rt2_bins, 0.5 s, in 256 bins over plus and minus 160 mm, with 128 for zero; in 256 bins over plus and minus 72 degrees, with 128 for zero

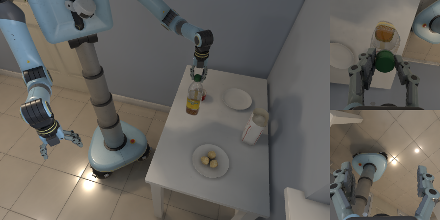R 516 -239 350, 1 0 -100, 1 -100 0, 104. L 400 459 335, -1 0 -100, -60 -80 0, 34. Camera 1064 -95 1075, -57 31 -76, 48 88 0

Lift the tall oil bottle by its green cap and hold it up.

0 142 147 125 137 113 140 0 163 91 137 126 120 99 193
